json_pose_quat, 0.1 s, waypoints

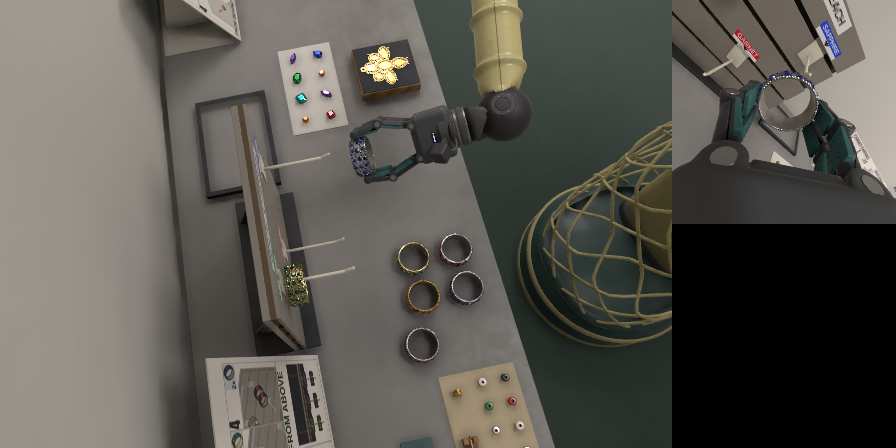R 804 -285 254, 91 -27 -31, -5 -82 57, 67. Base. Camera 994 88 1063, -10 -32 -94, -91 41 -4
{"arm": {"position": [0.804, -0.285, 0.254], "rotation": [0.267, 0.795, 0.142, 0.525], "gripper": 0.067}, "base": [0.000, 0.000, 0.000]}

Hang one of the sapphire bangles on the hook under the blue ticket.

{"arm": {"position": [0.819, -0.293, 0.264], "rotation": [0.287, 0.766, 0.121, 0.563], "gripper": 0.061}}
